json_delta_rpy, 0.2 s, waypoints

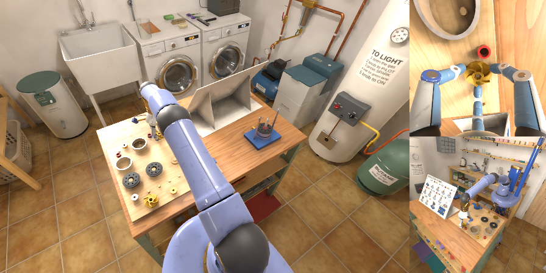R 700 -6 23, 0 1 -100, 79 -61 -1, 51, tips 0 -34 146, 29 17 146, -29 17 146. Base. Head -29 49. Camera 9 114 754, 58 -32 -75, -48 -88 0

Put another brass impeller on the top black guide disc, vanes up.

{"arm": {"position": {"x": 0.2, "y": 0.1, "z": 5.7}, "grip": 0.26, "thumb": {"thumb_x": 0.0, "thumb_y": 6.4, "thumb_z": -1.6}, "index": {"index_x": -7.7, "index_y": -4.8, "index_z": -2.4}, "middle": {"middle_x": 6.9, "middle_y": -3.9, "middle_z": -2.0}}}
